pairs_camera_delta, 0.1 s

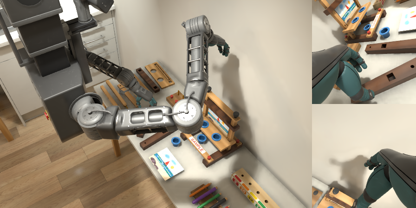R 241 -207 1307, 3 68 73, 85 -41 34, 96, tips 15 -12 123, 21 106 124, 4 106 125, -13 107 122. L -57 18 1703, 3 68 74, -97 -16 19, 54, tips 15 -12 124, 24 -81 125, 6 -81 125, -10 -40 66. Base. Camera 1366, -3 -68 -73

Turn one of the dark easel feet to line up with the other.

R: position x=+0 y=+0 z=+0 | L: position x=+2 y=+39 z=+18 rotation rx=+0.1 ry=+2.6 rz=+2.7 grip=+1 thumb thumb_x=+0 thumb_y=+0 thumb_z=+0 index index_x=+0 index_y=+0 index_z=+0 middle middle_x=+0 middle_y=+0 middle_z=+0 ring ring_x=+0 ring_y=+0 ring_z=+0 | base forward=+0 left=+0 turn_left=+0.0
